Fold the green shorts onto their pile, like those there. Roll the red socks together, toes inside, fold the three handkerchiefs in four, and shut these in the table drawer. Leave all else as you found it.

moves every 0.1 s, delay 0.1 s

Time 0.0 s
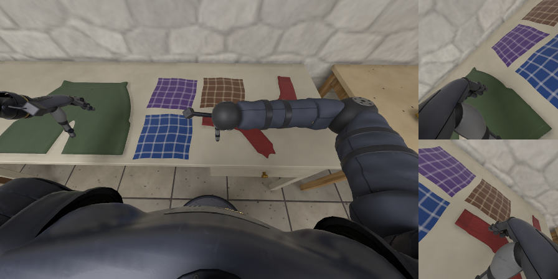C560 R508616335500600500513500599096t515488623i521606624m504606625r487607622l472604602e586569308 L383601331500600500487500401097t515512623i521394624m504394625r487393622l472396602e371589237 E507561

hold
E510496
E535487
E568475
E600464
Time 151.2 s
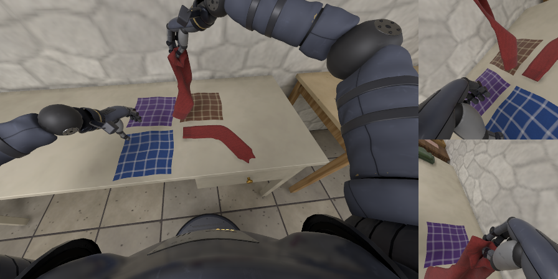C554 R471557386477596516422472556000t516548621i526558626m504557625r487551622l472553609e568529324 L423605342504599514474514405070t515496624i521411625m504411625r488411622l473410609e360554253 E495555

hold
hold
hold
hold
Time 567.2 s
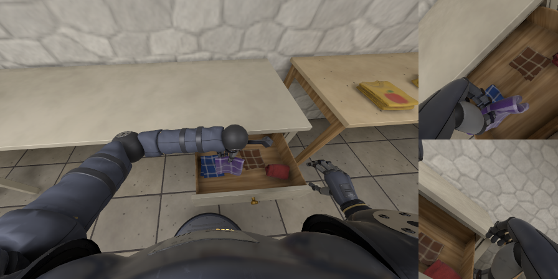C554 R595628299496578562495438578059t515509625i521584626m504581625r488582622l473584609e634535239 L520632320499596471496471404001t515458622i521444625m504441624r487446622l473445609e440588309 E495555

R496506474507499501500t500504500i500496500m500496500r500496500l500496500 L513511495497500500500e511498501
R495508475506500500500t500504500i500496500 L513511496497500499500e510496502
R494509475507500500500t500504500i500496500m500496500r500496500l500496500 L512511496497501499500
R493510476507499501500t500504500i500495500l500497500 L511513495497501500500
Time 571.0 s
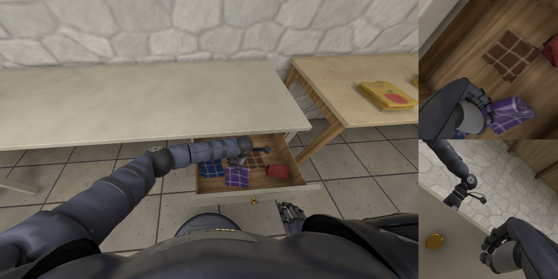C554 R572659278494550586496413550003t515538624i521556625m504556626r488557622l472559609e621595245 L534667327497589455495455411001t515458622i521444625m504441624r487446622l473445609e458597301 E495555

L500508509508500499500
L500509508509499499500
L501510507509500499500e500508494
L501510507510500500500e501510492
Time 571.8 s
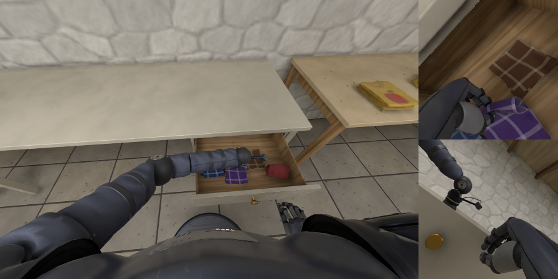C554 R572659278493550586496413550003t515538624i521556625m504556626r488557622l472559609e621595245 L535676334499598481494481402001t515458622i521444625m504441624r487446622l473445609e458604296 E495555

L500512504509500500500
L500512504509499500500
L500510503507499499500e502508492
L500505501504500499500
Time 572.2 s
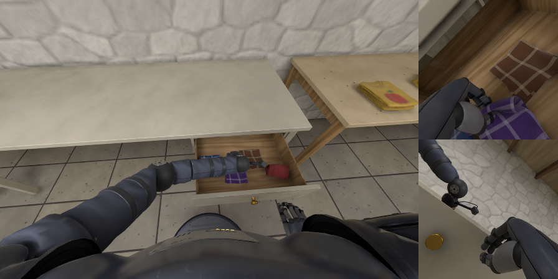C554 R572659278493550586496413550003t515538624i521556625m504556626r488557622l472559609e621595245 L535681337500600494495494400001t515458622i521444625m504441624r487446622l473445609e459607293 E495555

hold
hold
hold
L500501499502500500500
L500502499504500500500e500506493
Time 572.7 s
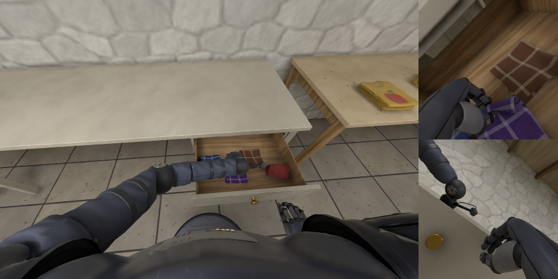C554 R572659278493550586496413550003t515538624i521556625m504556626r488557622l472559609e621595245 L535681337500600496495496400001t515458622i521444625m504441624r487446622l473445609e458607292 E495555

L500504500506500500500e500509490
L499504500507500500500e500508491
L500504499507500500500e500506493
L500503500506500500500i500505498
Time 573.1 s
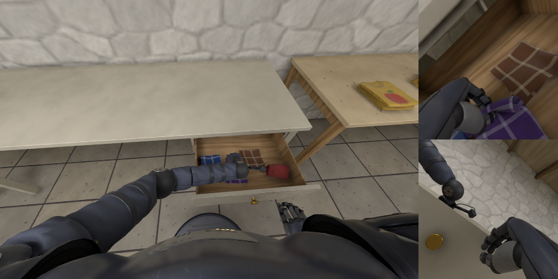C554 R572659278493550586496413550003t515538624i521556625m504556626r488557622l472559609e621595245 L535683337500600505494505400001t515458622i521444625m504441624r487446622l473445609e458611288 E495555

L500502501504500500500
L500500502
L500500502501501500500t500498499i500503499m500501500r500499500l500498500
L500500503501502500500t500505501i500498500m500499501r500494500l500494500e498503497
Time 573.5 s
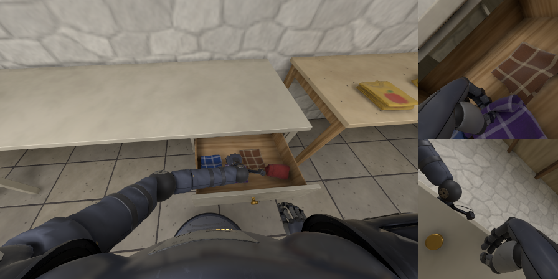C554 R572659278493550586496413550003t515538624i521556625m504556626r488557622l472559609e621595245 L535684338500600509494509401001t515458622i521444625m504441624r487446622l473445609e459611288 E495555

L500500503501502500500t500509502i500495501m500497501r500492500l500493500
L500500502501502499500t500510502i500493501m500496501r500492500l500493500
L500499503502503500500t500508501i500494500m500496500r500494500l500494500
L500499503502503500500r500497500e498502498
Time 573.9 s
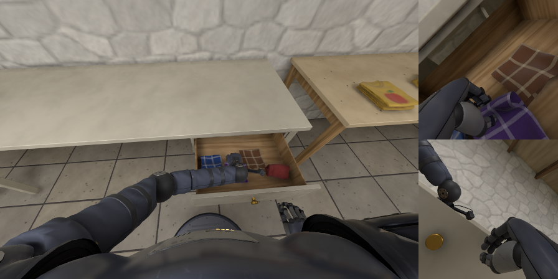C554 R572658278493550586496413550003t515538624i521556625m504556626r488557622l472559609e621595245 L535684339501599511491511401015t515468624i521438625m504438626r487438622l473437609e458612288 E495555

L500499502501503500500t500504500i500496500m500496500r500496500l500495500e498502497
L500500502501503500500t500503500
L501499502501504499500t500505500i500496500m500496500r500496500l500495500
L501499503501504499500i500497500m500497500r500497500
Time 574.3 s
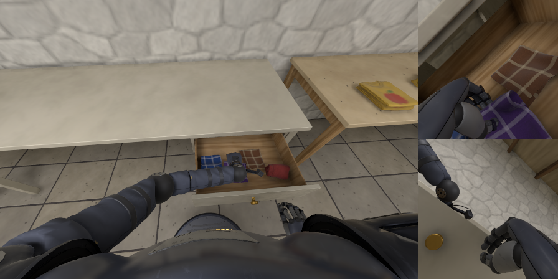C554 R572659278493550586496413550003t515538624i521556625m504556626r488557622l472559609e621595245 L535683340502599513486513402024t515472624i521434625m504434625r487433622l473431609e457612287 E495555

L500498505502504500500t500504500i500496500m500496500r500496500l500496500
L500497508502504500500l500498500
L499497510503503499500
L498497511503502499500
